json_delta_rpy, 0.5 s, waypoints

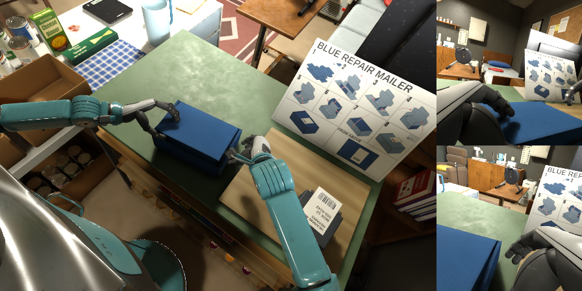R 509 -99 119, -3 50 -87, 100 1 -3, 63, tips 15 8 125, 22 86 126, 4 86 125. L 456 117 107, 16 -83 -53, -98 -8 -17, 54, tips 15 -13 124, 21 -77 125, 6 -88 125. Base. Camera 179 -198 720, 45 23 -86, 58 -81 9

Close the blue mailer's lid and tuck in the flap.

{"right": {"position": {"x": -23.2, "y": -136.2, "z": 13.5}, "rotation": {"roll": -8.5, "pitch": 12.8, "yaw": -5.4}, "grip": 0.47, "thumb": {"thumb_x": -0.4, "thumb_y": 8.9, "thumb_z": 0.1}, "index": {"index_x": -0.4, "index_y": -9.5, "index_z": 0.0}, "middle": {"middle_x": 0.0, "middle_y": -8.1, "middle_z": 0.0}}, "left": {"position": {"x": -5.7, "y": 15.1, "z": 1.9}, "rotation": {"roll": 6.9, "pitch": 10.5, "yaw": 1.9}, "grip": 0.50, "thumb": {"thumb_x": -0.1, "thumb_y": -2.1, "thumb_z": -0.1}, "index": {"index_x": -0.4, "index_y": -1.5, "index_z": 0.6}, "middle": {"middle_x": -2.5, "middle_y": 10.3, "middle_z": 0.1}}}
